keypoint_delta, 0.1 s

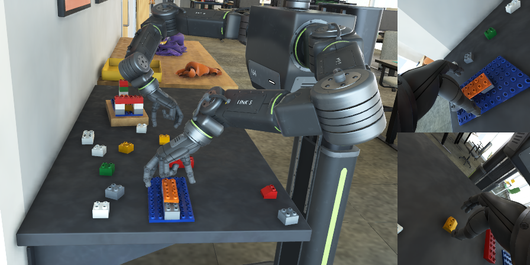R -77 401 1149, 0 100 0, 99 0 11, 51, tips 13 7 105, 20 71 105, 5 72 105, -9 34 55, -19 34 49. L -36 407 783, 0 100 0, 98 0 17, 81, tips 13 10 103, 20 -89 104, 5 -89 106, -8 -34 55, -18 -33 50. Base. Camera 465, 2 35 94, 100 -7 0

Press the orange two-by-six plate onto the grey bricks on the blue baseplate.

R500500500495500499504500500t500500500i500500500m500500500r500500499l500500500 L504500495487500494513499501t500489501i500512501m500511499r500500500l500500499 B500500500
